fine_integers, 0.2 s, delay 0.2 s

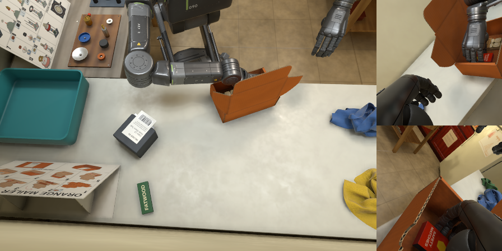R 480 88 785, 17 5 -98, -1 100 5, 37, tips 14 17 124, 21 69 126, 4 69 126, -13 66 121, -27 64 109. L 439 332 933, 7 -6 -100, -76 64 -9, 66, tips 15 -6 124, 21 -87 125, 4 -87 125, -12 -88 122, -28 -90 109. Base. Camera 895 -288 1709, -37 8 -93, 32 95 -4
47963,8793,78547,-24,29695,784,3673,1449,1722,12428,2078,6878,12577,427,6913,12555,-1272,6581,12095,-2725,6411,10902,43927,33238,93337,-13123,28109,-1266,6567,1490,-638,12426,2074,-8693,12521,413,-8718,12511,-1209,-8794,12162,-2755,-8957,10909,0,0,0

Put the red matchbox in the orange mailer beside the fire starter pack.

48005,8819,77894,-18,29666,801,2179,1511,2921,12229,2063,6139,12418,455,6415,12364,-1302,6579,12096,-2729,6406,10904,43927,33258,93326,-13120,28101,-1276,6597,1493,-610,12425,2089,-8600,12585,414,-8734,12513,-1208,-8806,12163,-2705,-8936,10896,-11,16,2
